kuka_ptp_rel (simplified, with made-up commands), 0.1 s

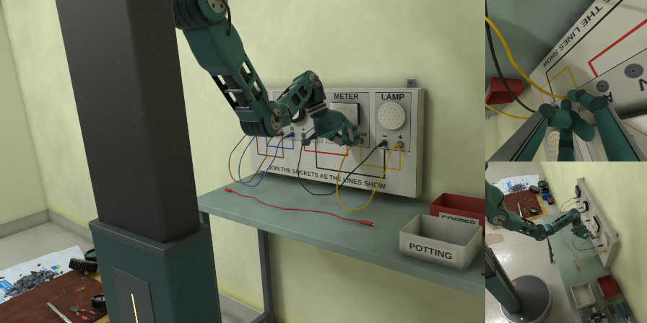R joints -4 30 80 -25 -109 -1, 636 -61 1040, 66 -34 -67, 75 22 62, 17, tips 0 29 105, 9 5 154, -9 5 154. Torso joints 824. Base. Camera -543 -621 1357, 73 63 -26, 63 -77 -9

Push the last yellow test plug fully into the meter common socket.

PTP_REL {A1 1.78, A2 -0.05, A3 1.01, A4 4.11, A5 -0.41, A6 -0.27}
GRIP(18.5)
